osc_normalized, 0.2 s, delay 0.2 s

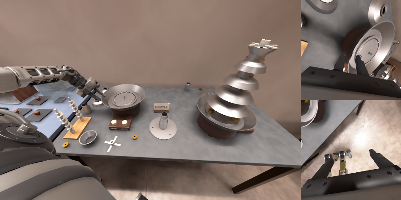R 388 -309 307, 0 0 -100, 0 -100 0, 110. L 388 572 146, 42 -36 -83, 66 -51 55, 30. Base. Head 31 38. Camera 114 45 520, 67 41 -61, 52 -85 0

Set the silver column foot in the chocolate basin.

[0.000, 0.000, 0.000, 0.000, 0.000, 0.000, -1.00, -0.025, 0.010, 0.057, 0.028, 0.003, -0.002, 0.46, 0.000, 0.000, 0.000, 0.000, 0.000]
